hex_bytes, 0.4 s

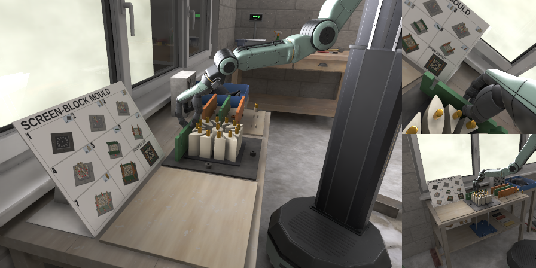R -36 364 942, 0 100 -1, -97 1 24, 6, tips 19 43 148, 30 69 150, 8 69 150, -14 51 67. Base. Camera 466, 1 40 92, 100 -2 0

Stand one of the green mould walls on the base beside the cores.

8047E883D800800800FFF800800800800800800800800800800800800800800800
